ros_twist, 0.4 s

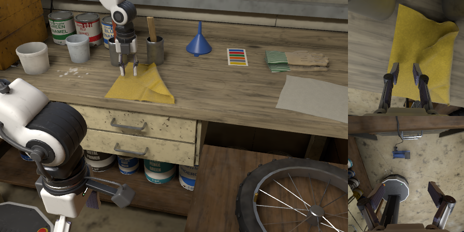R 679 -247 120, 0 0 -100, 0 -100 0, 96. L 515 475 32, 0 0 -100, 98 22 0, 33. Camera 910 -545 619, -17 79 -59, 98 21 0

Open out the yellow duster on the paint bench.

right_twist: {linear: {x: 0.000, y: 0.000, z: 0.000}, angular: {x: 0.00, y: 0.00, z: 0.00}}
right_gripper: {position: 0.096}
left_twist: {linear: {x: 0.005, y: 0.001, z: -0.023}, angular: {x: 0.00, y: 0.00, z: 0.02}}
left_gripper: {position: 0.033}
